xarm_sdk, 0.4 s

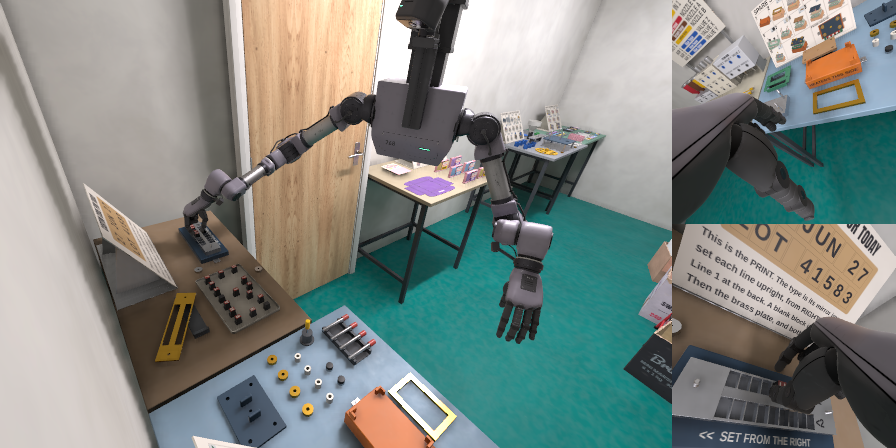R 402 -714 81, 1 -1 -100, 71 -70 1, 9, tips 15 30 124, 22 63 125, 5 44 65, -12 42 59, -28 40 53. L 487 386 198, 0 0 -100, -100 0 0, 96, tips 15 12 123, 26 -105 124, 5 -106 125, -16 -106 122, -40 -102 103. Base. Camera 1214 162 795, -81 -29 -51, -38 92 8
right.set_servo_cartesian([401.9, -713.9, 80.8, 179.4, 0.0, 45.6])
right.set_gripper_position(78)
right.move_thumb(15.0, 29.6, 124.2)
right.move_index(21.8, 62.6, 125.4)
right.move_middle(5.0, 44.2, 65.4)
right.move_ring(-11.6, 41.6, 59.0)
right.move_little(-27.6, 39.7, 53.0)
left.set_servo_cartesian([486.6, 385.6, 198.0, -180.0, 0.0, -90.0])
left.set_gripper_position(850)
left.move_thumb(15.0, 12.0, 123.1)
left.move_index(25.9, -105.4, 124.4)
left.move_middle(5.0, -106.2, 125.3)
left.move_ring(-16.1, -106.3, 121.7)
left.move_little(-39.7, -102.0, 103.2)
base.move(0.0, 0.0, 0.0)

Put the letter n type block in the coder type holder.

right.set_servo_cartesian([455.8, -634.6, 82.9, 179.5, -0.2, 45.8])
right.set_gripper_position(89)
right.move_thumb(15.1, 29.1, 124.2)
right.move_index(21.8, 63.4, 125.4)
right.move_middle(5.0, 43.9, 73.9)
right.move_ring(-11.5, 40.3, 65.2)
right.move_little(-27.2, 37.9, 59.0)
left.set_servo_cartesian([486.8, 386.0, 198.4, -180.0, 0.0, -90.0])
base.move(0.2, -0.2, 0.0)
